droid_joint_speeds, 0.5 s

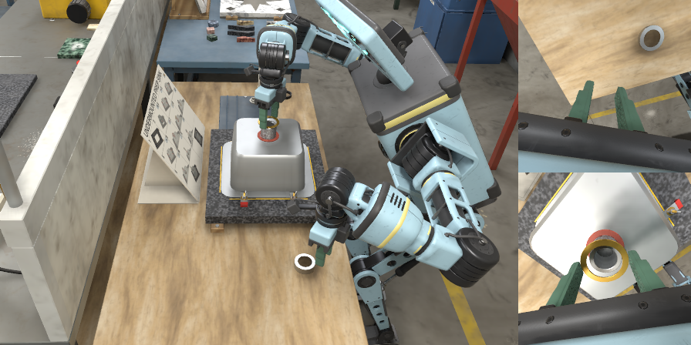R joints 142 14 -86 91 -72 99 109, 477 -12 243, 0 0 -100, -50 -86 0, 65. L joints 150 92 -96 116 99 -109 -6, 371 486 190, 0 0 -100, -53 -85 0, 31. Torso joints 317. Base. Camera 580 1259 1076, -5 -77 -63, -100 4 3

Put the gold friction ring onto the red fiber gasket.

[-0.02, 0.01, -0.01, 0.03, -0.01, -0.02, 0.02, 0.47, 0.00, 0.00, 0.00, 0.00, 0.00, 0.00, 0.00, 0.72, 0.000, 0.000, 0.000, 0.000]
